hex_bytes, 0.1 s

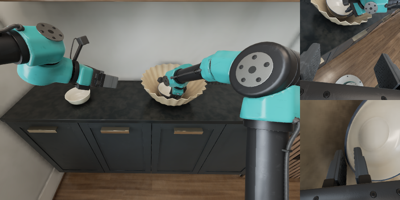R 136 525 632, -15 94 30, 8 -29 95, 17. L -157 274 421, 68 54 50, 68 -20 -71, 94. Camera 613, 0 67 75, 100 0 0

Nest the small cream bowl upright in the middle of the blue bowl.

810815724800800800D297906ED80785176A84A000
